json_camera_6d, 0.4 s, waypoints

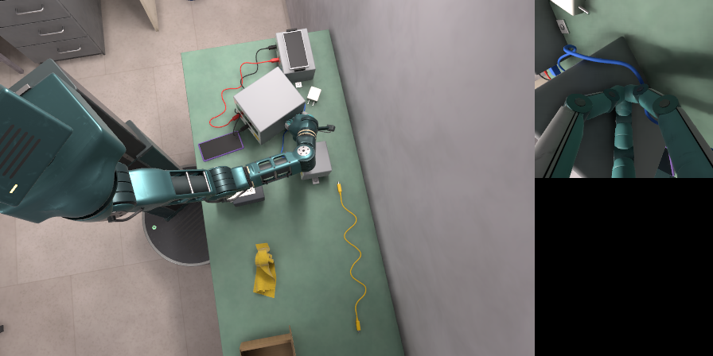R 94 -198 1240, -22 -34 91, -49 85 20, 0, tips 0 -6 153, 5 3 154, -5 3 154. Base. Camera 1253, 0 -19 -98
{"arm": {"position": [0.094, -0.198, 1.240], "rotation": [0.844, 0.402, 0.356, -0.489, 0.849, 0.202], "gripper": 0.000, "thumb": [0.000, -0.006, 0.153], "index": [0.005, 0.003, 0.154], "middle": [-0.005, 0.003, 0.154]}, "base": [0.000, 0.000, 0.000]}

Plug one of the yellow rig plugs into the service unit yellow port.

{"arm": {"position": [0.094, -0.199, 1.239], "rotation": [0.844, 0.402, 0.356, -0.489, 0.848, 0.202], "gripper": 0.071, "thumb": [0.000, 0.035, 0.116], "index": [-0.042, -0.024, 0.094], "middle": [0.042, -0.024, 0.093]}, "base": [0.000, 0.000, 0.000]}
